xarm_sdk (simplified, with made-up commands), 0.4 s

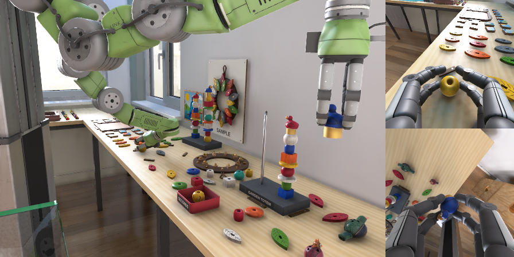R 602 -450 1109, 0 0 -100, -51 -86 0, 17, tips 18 -15 144, 18 18 145, -18 12 144, -18 -17 145. L 218 526 795, -55 66 -50, 77 64 0, 16, tips 18 17 144, 18 -15 143, -18 -25 146, -18 25 146. Base. Camera 325 -881 1191, 10 97 -22, 99 -11 1
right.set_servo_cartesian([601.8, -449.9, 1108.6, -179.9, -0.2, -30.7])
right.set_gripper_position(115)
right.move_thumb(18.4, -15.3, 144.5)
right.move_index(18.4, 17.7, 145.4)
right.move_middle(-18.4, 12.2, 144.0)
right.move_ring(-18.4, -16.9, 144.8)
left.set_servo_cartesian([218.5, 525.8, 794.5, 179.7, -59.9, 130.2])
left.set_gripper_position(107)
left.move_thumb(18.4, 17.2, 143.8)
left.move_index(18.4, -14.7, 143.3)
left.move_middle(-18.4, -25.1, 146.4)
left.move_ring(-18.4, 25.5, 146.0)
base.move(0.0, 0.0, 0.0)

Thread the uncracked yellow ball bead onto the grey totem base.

right.set_servo_cartesian([601.7, -449.7, 1109.0, -179.9, -0.2, -30.7])
right.set_gripper_position(11)
right.move_thumb(17.8, -9.0, 142.2)
right.move_index(19.4, 0.6, 138.4)
right.move_middle(-18.4, 5.4, 141.3)
right.move_ring(-17.9, -2.5, 138.8)
left.set_servo_cartesian([219.9, 524.7, 813.2, 179.7, -59.9, 130.2])
left.set_gripper_position(103)
left.move_thumb(18.4, 17.0, 143.7)
left.move_index(18.4, -13.7, 142.8)
left.move_middle(-18.4, -12.9, 142.7)
left.move_ring(-18.4, 12.4, 142.7)
base.move(0.1, 0.1, 0.0)
